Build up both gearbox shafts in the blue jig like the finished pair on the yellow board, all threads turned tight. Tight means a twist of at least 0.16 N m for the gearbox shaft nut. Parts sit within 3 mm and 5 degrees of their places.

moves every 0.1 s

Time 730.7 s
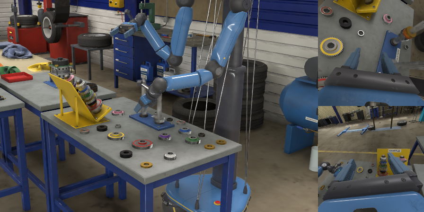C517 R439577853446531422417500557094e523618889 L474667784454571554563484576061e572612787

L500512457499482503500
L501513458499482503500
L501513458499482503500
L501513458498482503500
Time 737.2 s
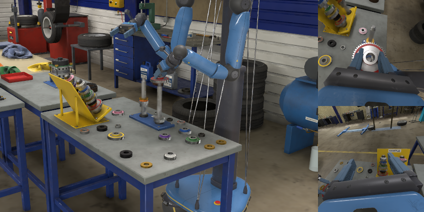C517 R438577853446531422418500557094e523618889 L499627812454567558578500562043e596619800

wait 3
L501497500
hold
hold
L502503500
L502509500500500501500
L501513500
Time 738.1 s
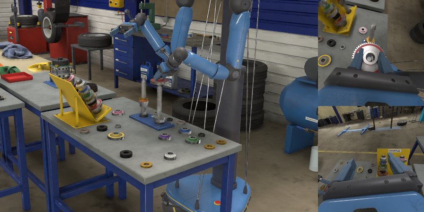C517 R438577853446531422418500557094e523618889 L499630812454567558578500562043e598619800

L501513500
L501513500
L501514500
L501518500
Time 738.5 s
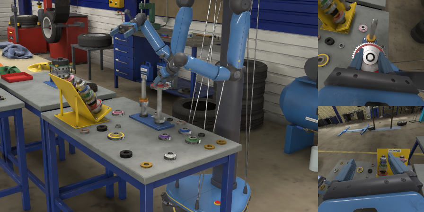C517 R438577853446531422418500557094e523618889 L499638812454567558578500562043e600619801

L502524500
L502532500
L502539500
L502542500
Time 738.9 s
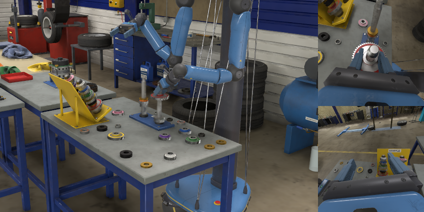C517 R438577853446531422418500557094e523618889 L499654812453567558578500562043e602619802

L501543500
L502543500
L501540500
L501533500
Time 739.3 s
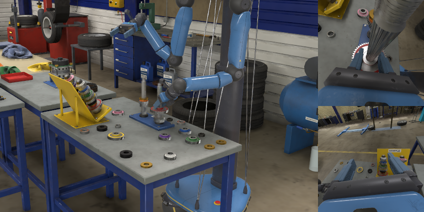C517 R438577853446531422418500557094e523618889 L499673812454567558578500562043e602619802

L502525500
L501515500
L501509501500500500511
hold
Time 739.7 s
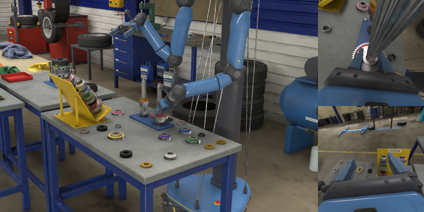C517 R438577853446531422418500557094e523618889 L499680812454567558578500562043e600619801

hold
hold
hold
hold
hold
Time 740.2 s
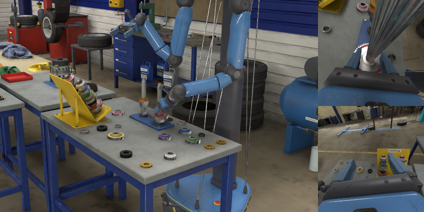C517 R439577853446531422418500557094e523618889 L499680813454567558578500562054e600619801

hold
hold
hold
hold
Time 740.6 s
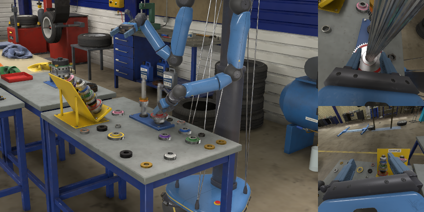C517 R439577853446531422418500557094e523618889 L499680812454567558578500562054e600619801

hold
L500500500
L500501499
hold
hold
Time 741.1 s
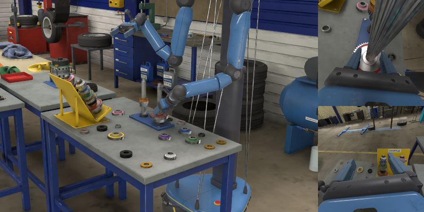C517 R439577854446531422418500557094e523618889 L499680812454567558578500562054e599619801

hold
L504494495500500500516
L508487490
L512484485
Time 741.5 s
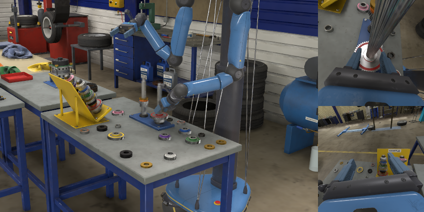C517 R439577853446531422418500557094e523618889 L501678810454567558578500562054e601619801

L514484481
L519489476
L523494470501501500500
L526498463501500500500
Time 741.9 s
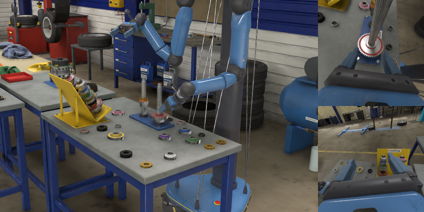C517 R439577854446531422417500557094e523618889 L510672797454566559579500562070e605619803

L530502459
L532504457500498500500
L532505456500496499500
L532506457500495499500
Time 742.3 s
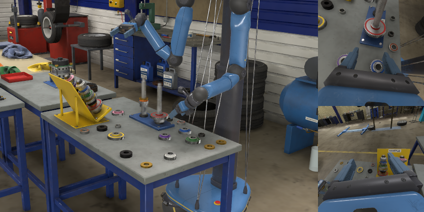C517 R439577854446531422417500556094e523618889 L524674779451566557576499565070e605619804

L533506457500495499500
L533507457500494499500
L533508457499492499500
L533508457499491500500
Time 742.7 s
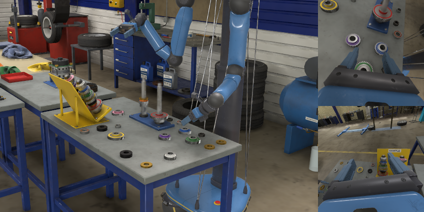C517 R439577854446531422417500556094e523618889 L537676762447566553570499572070e603619801

L534509457500491500500
L534510457500490499500
L533512458499490499500
L531513462499490500500
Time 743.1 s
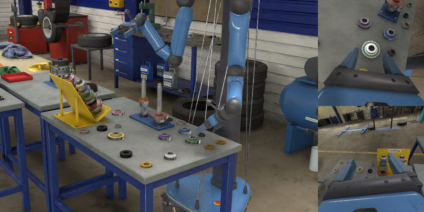C517 R439577853446531422417500556094e523618889 L554681742438566543557499582070e602618793

L527514468499491500500
L520515477499493499500
L512514485499495499500
L506511493
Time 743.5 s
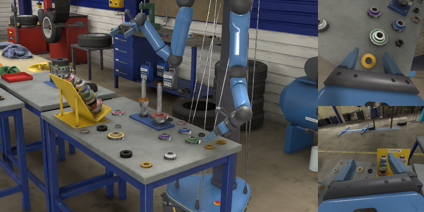C517 R439577853446531422417500557094e523618889 L561687734435566537549500587070e603617786

L502508498
L500504499
hold
L500500500
hold
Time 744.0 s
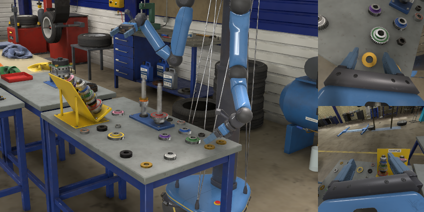C517 R439577853446531422418500557094e523618889 L562689733435567536549500587070e603617785

L500501500
L500506500
L499512500
L499515501
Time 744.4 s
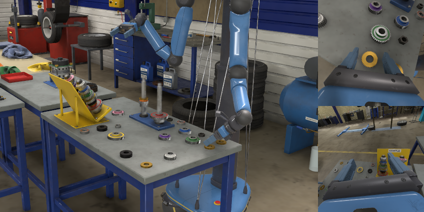C517 R439577854446531422418500557094e523618889 L561693733435567536549500587070e603617783

L500514500
L500510500
L500506500
hold
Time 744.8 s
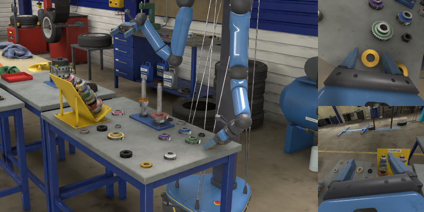C517 R439577853446531422418500557094e523618889 L561697733435567536549500587070e602616780

hold
L500500500500500500460
L500500500500500500460
L500499500500500500460
hold
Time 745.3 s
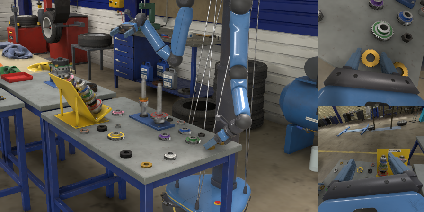C517 R439577853446531422418500557094e523618889 L561697733435567536549500587052e602616780

L500500500500500500460
L500500500500500500490
L500500500500500500490
L500500500500500500490
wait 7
L500492500
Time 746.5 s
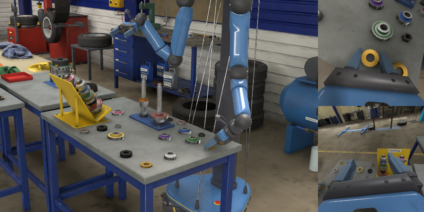C517 R439577853446531422418500557094e523618889 L561696733435567536549500587052e602616780

L500484501
L496479505500502500500
L491476510500506500500
L484472517500509500500
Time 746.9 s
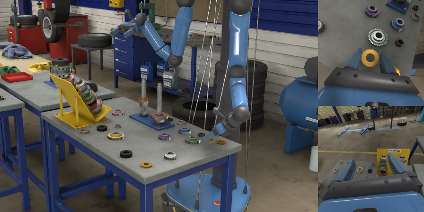C517 R439577853446531422418500557094e523618889 L559687736438567540554500584052e602617786

L479470523500511501500
L476469529501512501500
L474468531501512500500
L473468532501512500500
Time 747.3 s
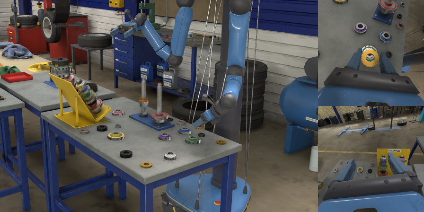C517 R439577853446531422418500557094e523618889 L548673749446568550568500573052e601618794

L473469533501512501500
L473470533500510501500
L473470533500509501500
L473470533501509501500
